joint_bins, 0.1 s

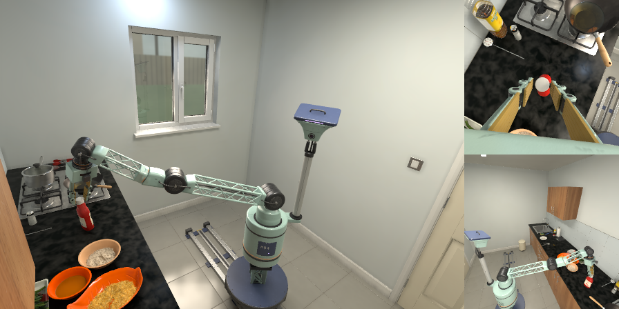R joints -106 -78 20 -13 -107 49, 268 -1107 215, -14 -29 -95, -79 61 -7, 50. Torso joints 20. Base. Camera 1418 -346 1023, -92 4 -39, 1 100 8

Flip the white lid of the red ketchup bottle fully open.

128 127 130 128 127 128 72 128 128 128 128
